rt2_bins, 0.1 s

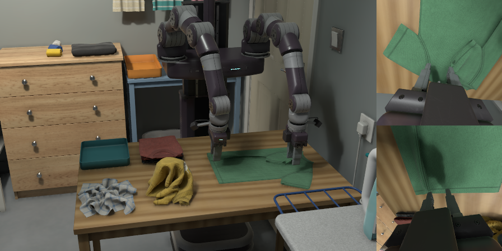R 453 -85 49, -23 0 -97, 97 0 -23, 32. L 540 194 49, -6 0 -100, -100 0 6, 42. Base. Camera 1917 -449 792, -91 16 -38, 18 98 -1

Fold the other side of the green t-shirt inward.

0 134 127 133 129 120 128 168 134 127 132 127 125 128 141 128 128 128
